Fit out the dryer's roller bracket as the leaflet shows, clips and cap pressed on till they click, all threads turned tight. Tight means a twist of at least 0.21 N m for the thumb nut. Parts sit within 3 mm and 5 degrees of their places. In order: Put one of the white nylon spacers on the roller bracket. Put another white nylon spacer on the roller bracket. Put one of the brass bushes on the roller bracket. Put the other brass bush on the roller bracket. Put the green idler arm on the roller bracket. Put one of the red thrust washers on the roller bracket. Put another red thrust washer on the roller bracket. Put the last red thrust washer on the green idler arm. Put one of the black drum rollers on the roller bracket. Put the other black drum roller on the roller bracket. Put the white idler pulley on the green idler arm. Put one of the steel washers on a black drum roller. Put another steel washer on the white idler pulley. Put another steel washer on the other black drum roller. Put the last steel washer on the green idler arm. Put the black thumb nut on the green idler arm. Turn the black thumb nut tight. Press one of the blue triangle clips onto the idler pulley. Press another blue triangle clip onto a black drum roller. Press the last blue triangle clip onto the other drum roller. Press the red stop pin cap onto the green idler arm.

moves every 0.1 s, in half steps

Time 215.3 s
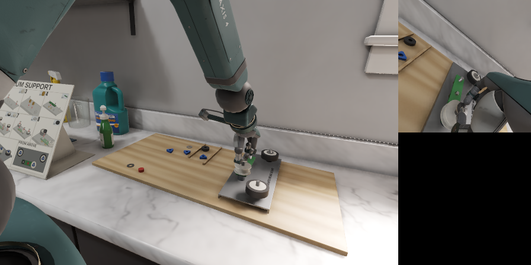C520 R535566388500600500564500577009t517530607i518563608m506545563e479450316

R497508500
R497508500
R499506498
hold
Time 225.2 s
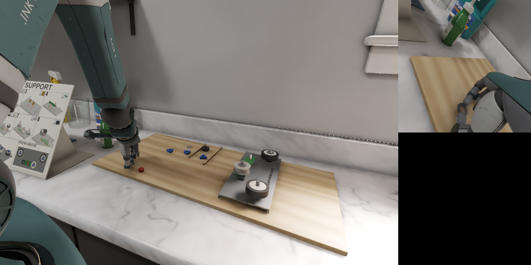C520 R446582410500600500500500600009t518529607i518563608m506544565e450455335

R506436495500502500500m500501498
R520422490500504500500
R536418484500508500500
R557430476500514500500
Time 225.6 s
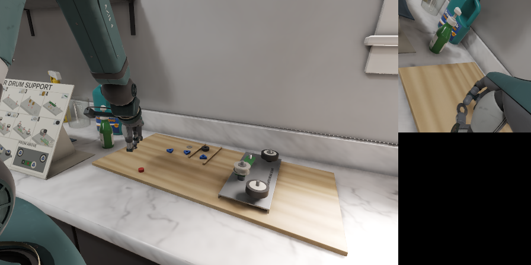C520 R452566407500600500504500600009t518529607i518563608m506544563e451447322

R574450468500518500500
R586472461500520500500
R593488457499522498500
R601496457499524498500
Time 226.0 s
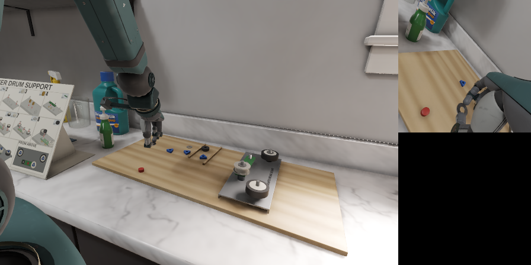C520 R467560399500600500518500598009t518529607i518563608m506544563e456443312

R605498456500526500500
R605500453500528500500
R607502452499528498500
R607502452499528498500
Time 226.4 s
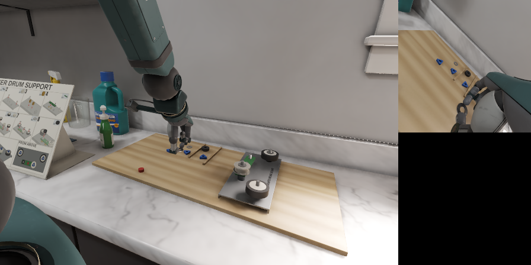C520 R491560389500600500540500592009t518529607i518563608m506544563e460441307

R608500453499528498500
R609500450499528498500
R609500450499528498500
R607500452499526498500
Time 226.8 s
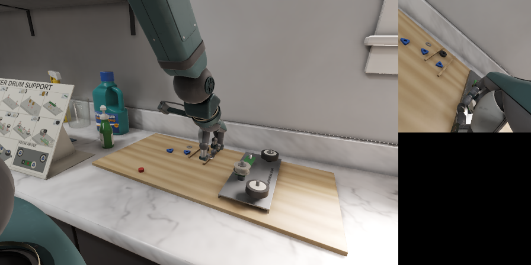C520 R510560380499600500556500583009t518529607i518563608m506544563e465442305

R607502452499526498500
R599502455499524498500
R589502458499520498500
R574506465500518497500
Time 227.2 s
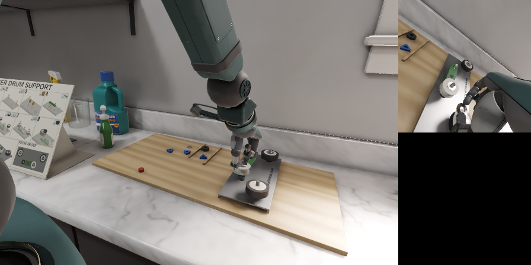C520 R532560370500600500570500571009t518529607i518563608m506544563e472443304

R559514471502514499500
R541528481499508498500
R524538486499504498500
R512534493
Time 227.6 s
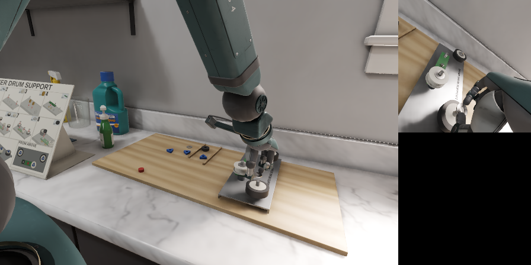C520 R539565367500600500574500567009t518529607i518563608m506544563e478446307

R505524496500502500500
R500512497
R502504499
hold
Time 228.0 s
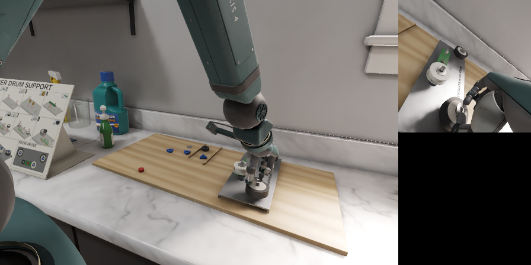C520 R540569367500600500575500567009t518529607i518563608m506544563e480447308

R500500500
hold
R502504503
R507506505
R505508503
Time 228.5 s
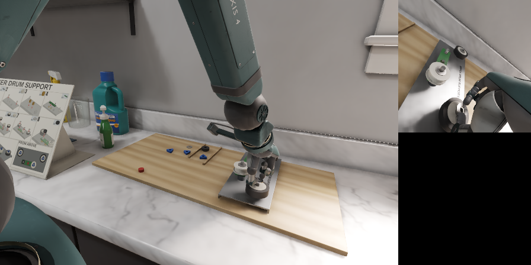C520 R540570367500600500575500567009t518529607i518563608m506544563e481447309

R503508500
hold
hold
hold
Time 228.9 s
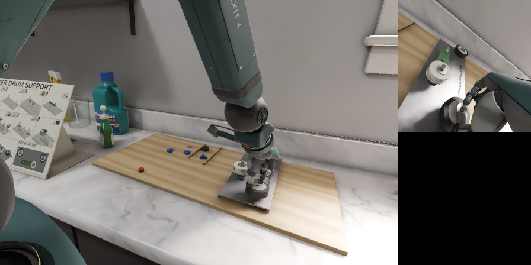C520 R541571367500600500575500567009t518529607i518563608m506544563e482448310

R500500500
hold
R500506500
R500510500
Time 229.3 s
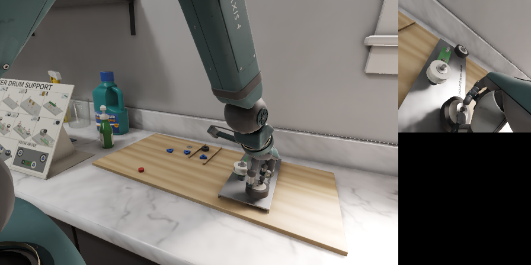C520 R540571367500600500575500567009t518529607i518563608m506544563e482448310

R501512502
R501510502
R500506500
hold
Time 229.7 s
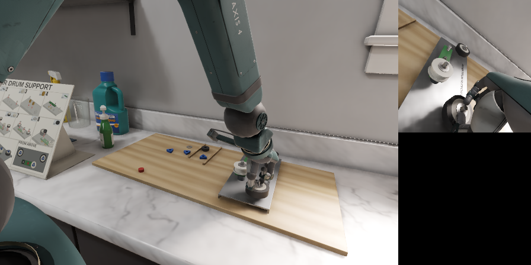C520 R541573367500600500575500567009t518529607i518563608m506544563e483449311

hold
Rt500505498i500495498
Rt500499500i500499500
Rt500498500i500502500
Rt500495501i500505500
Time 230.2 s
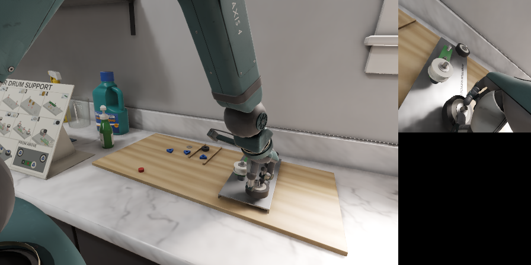C520 R541573367500600500575500567010t518528607i518562608m506544563e483449311

Rt499493501i499509500m500499503
Ri499508500m500500506
Rt499496499i499506499m500500506
Rt499498498i499501499m500500506
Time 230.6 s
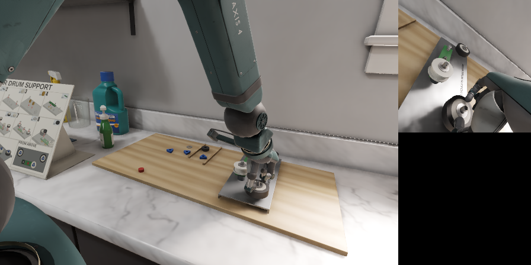C520 R541573367500600500575500567020t517522608i517571608m506544568e483449311

R500494500i500499500m500500505
R500482500t500502499i500498500
R500468503t500501500i500501500m500500502
R496454508500498500500i500501500
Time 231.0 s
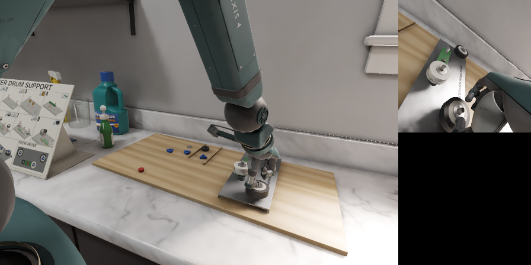C520 R540570367500600500575500567020t516522606i517571607m506544574e481448309

R489454519500496500500
R480468533501494502500
R470484552502492503500
R462494568504490502500
